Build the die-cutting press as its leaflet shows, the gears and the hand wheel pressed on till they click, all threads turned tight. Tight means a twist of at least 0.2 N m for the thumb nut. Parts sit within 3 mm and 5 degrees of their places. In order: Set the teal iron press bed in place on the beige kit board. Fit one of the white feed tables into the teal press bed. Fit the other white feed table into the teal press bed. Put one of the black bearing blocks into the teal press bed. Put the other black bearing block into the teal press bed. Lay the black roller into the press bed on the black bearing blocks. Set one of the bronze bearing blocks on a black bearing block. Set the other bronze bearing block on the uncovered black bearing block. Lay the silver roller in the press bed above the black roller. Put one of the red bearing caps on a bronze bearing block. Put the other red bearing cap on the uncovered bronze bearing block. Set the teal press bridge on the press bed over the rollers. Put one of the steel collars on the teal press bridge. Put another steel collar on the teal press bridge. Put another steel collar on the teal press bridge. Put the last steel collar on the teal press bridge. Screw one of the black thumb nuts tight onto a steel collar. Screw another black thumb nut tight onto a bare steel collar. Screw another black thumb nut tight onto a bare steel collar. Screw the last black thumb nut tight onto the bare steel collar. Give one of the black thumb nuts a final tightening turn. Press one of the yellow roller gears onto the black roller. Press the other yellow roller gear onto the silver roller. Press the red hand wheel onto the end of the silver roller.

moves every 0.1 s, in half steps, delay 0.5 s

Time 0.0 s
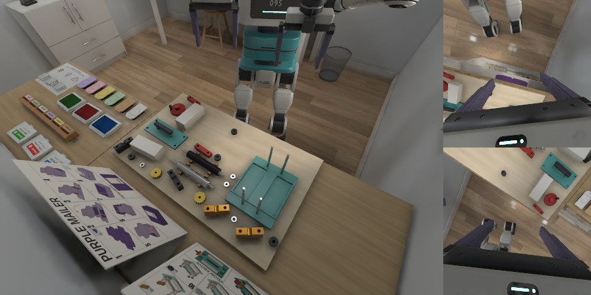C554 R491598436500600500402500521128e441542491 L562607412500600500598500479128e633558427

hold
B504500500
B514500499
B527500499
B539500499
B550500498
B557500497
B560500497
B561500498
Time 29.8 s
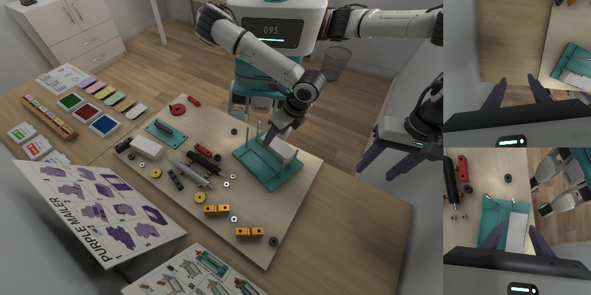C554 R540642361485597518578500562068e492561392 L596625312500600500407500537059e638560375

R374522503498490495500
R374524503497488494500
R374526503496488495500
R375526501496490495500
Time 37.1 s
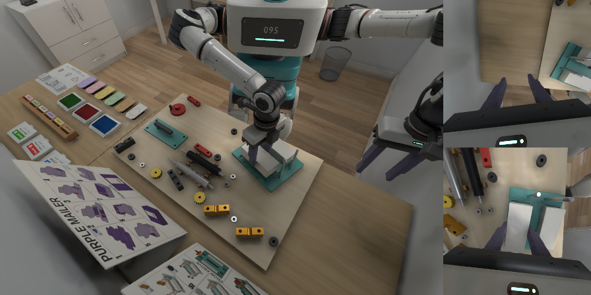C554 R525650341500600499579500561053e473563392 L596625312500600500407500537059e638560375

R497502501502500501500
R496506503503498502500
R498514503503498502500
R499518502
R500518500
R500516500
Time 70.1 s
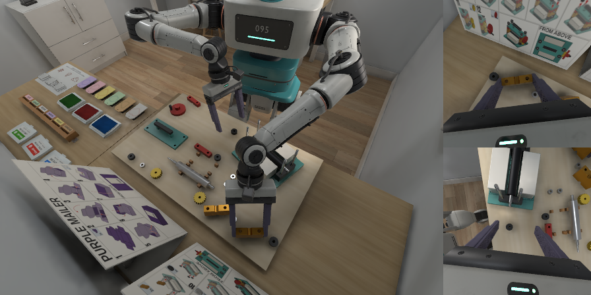C554 R502643378516596479421500439100e427574431 L513659282500587450400500500079e572577356

R493418450498506499500 L542418560503476502500
R488450415496516500500 L555420577502470501500
R483490387491526500500 L563428588503466499500
R480520376489530499500 L566434592504462497500
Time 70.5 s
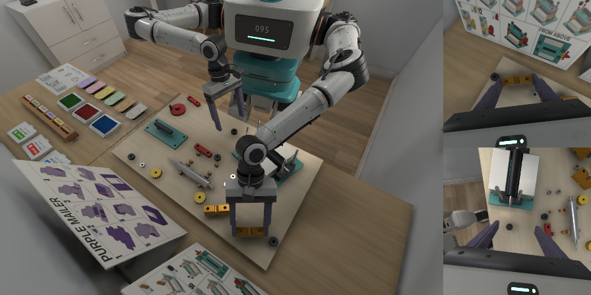C554 R502639377516596479421500439100e427573432 L513655282500586450400500500079e572576356

R478534375488530498500e539516460 L566432592501462498500e537434528
R480540376485530498500 L565432593501462498500e537434532
R480540376485532498500 L567432593499462497500
R480540376484532496500 L563436588499464497500
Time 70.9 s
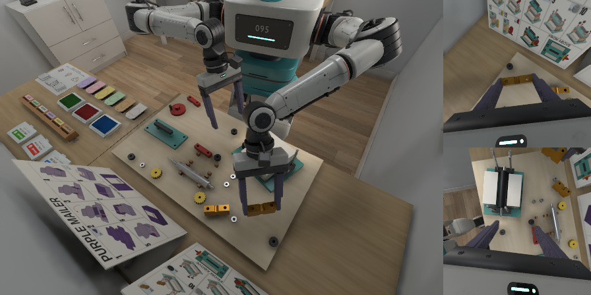C554 R500626363515596476416499446100e431567429 L523639295508587452402499482079e582560357

R480540376484530496500 L557448582499468497500
R480538381485528494500 L540482559499480497500
R482536389485526494500 L522516531498490499500
R484528413486520497500 L509528512
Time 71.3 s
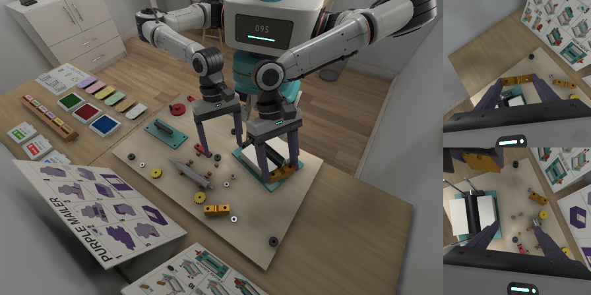C554 R495633336510593465406497466100e440571419 L537624315521587456410500456079e592546363

R489518441489514499500 L503522504
R493508471 L499514502
L499508502
hold
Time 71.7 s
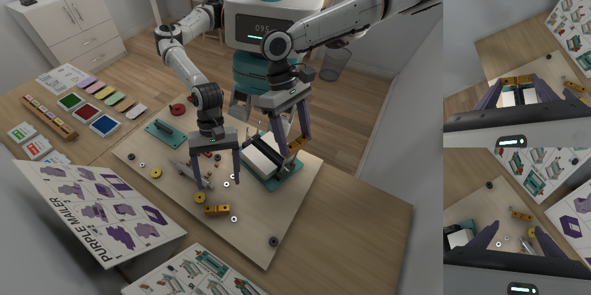C554 R490641310505589455401499488100e454579409 L548617330530587460420500440079e599537368

L500498500
hold
hold
R500500500
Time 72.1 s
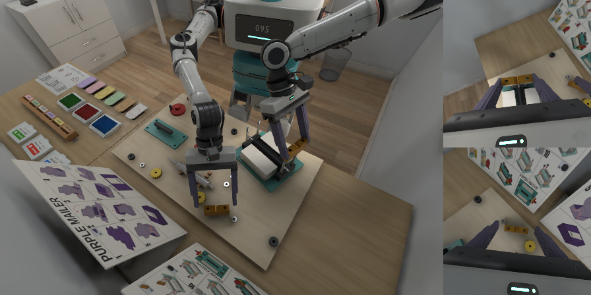C554 R488644299502587450400500496100e466584405 L548622331530587460421500439079e598539367

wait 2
R500516500 L500500504
R500534500500502500500 L498504508499500497500
R500548500 L497510505
R500552500 L499512502
R500546500 L502512501
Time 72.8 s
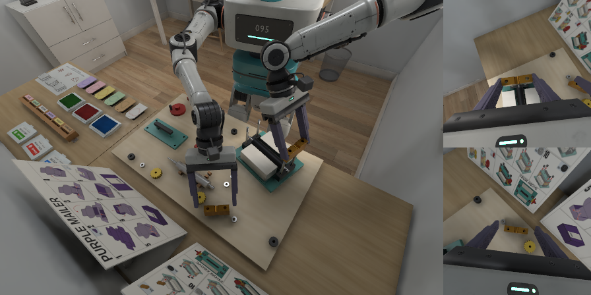C554 R488644299502586450400500496100e466584405 L548622331530587460421500439079e598539367

R500530500 L500510500
L499504502
R500502500
R500500500
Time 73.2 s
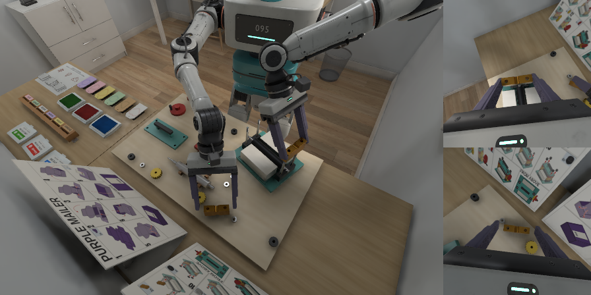C554 R488651299501587450400500497100e466587405 L548624331531586460421500439079e597540366

R500500500500500500460
R499500502500500500460 L500498500
R501500503500500500460
R500500500500500500460
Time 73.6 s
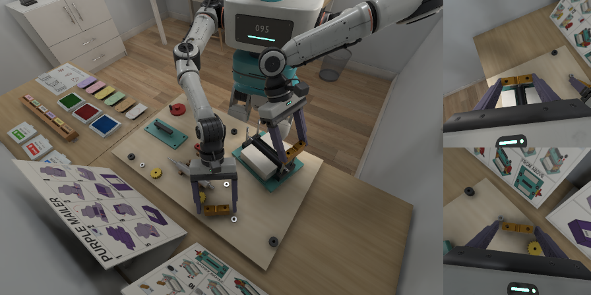C554 R489658299501587450400500497100e467591405 L548627331531586460421501439079e597541366

R500498500501500498490
R500498500500500500490
R500498500500500500490
hold
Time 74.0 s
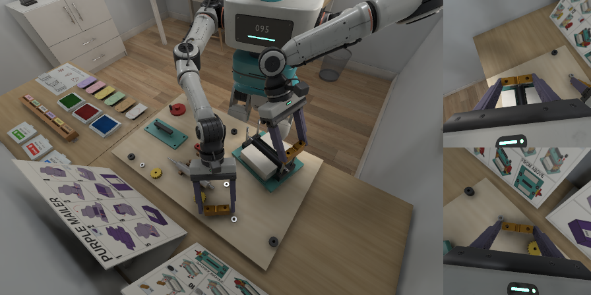C554 R488658299501587450400500497080e467591405 L548627331531586460421500439079e597541366

hold
hold
hold
hold
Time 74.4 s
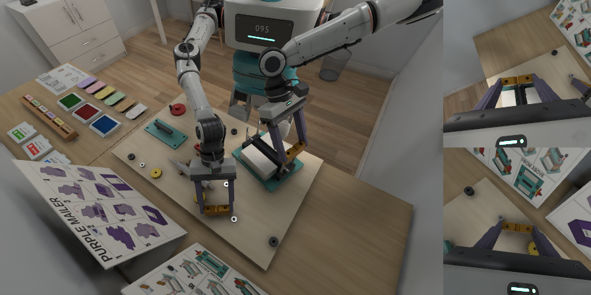C554 R488658299501587450400500497079e467591405 L548627331531586460421500439079e597541366

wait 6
L499506502
L499516502e494502499
L500520500e492504498
L500518500e496506495
L501510503e497504496
Le500498500
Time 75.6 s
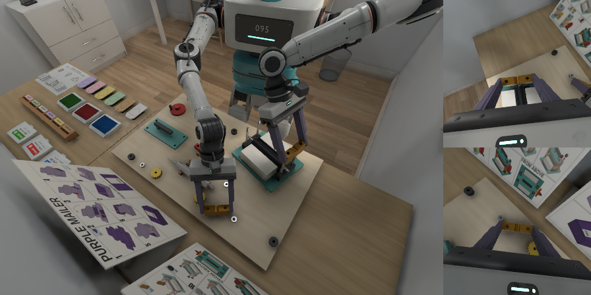C554 R488658299501587450400500497079e468591404 L548627331531586460421500439079e597541366

hold
L500496500
hold
hold
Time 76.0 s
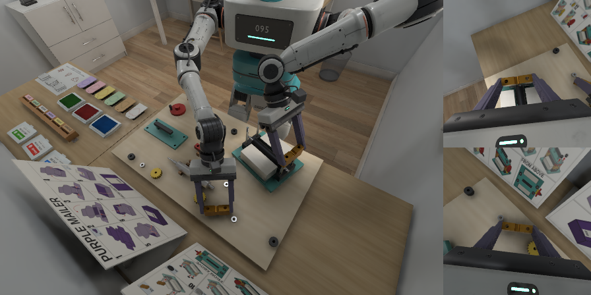C554 R488658299501587450400500497079e468591404 L548632331531586460421501439079e595542365

L499520502e500518488
L499544502e499538477
L502556501
L500554500
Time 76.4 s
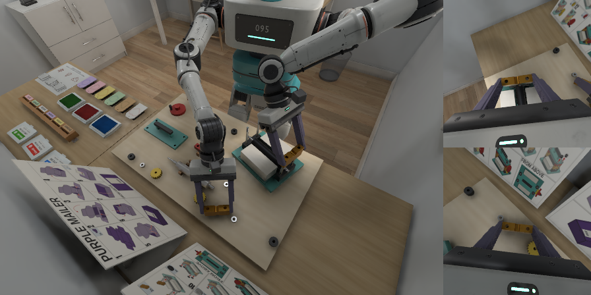C554 R488658299501587450400500497079e468591404 L548632331531586460421500439079e595542365

L499542502
L501528503e498524487
L499512502
hold
